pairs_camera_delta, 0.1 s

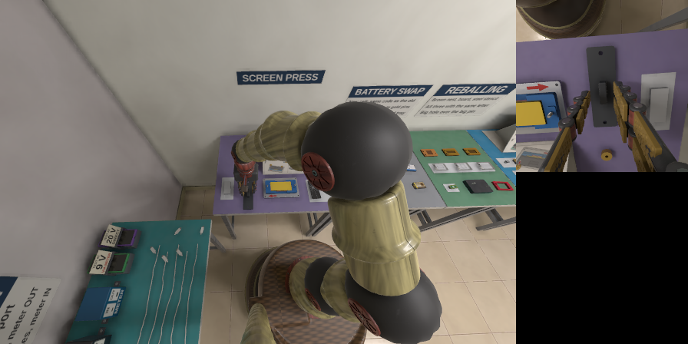R -45 81 827, 0 54 84, -100 0 0, 36. Camera 1505, 0 -53 -85

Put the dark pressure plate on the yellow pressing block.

position x=-3 y=+6 z=+12 rotation rx=+0.2 ry=-0.4 rz=-0.8
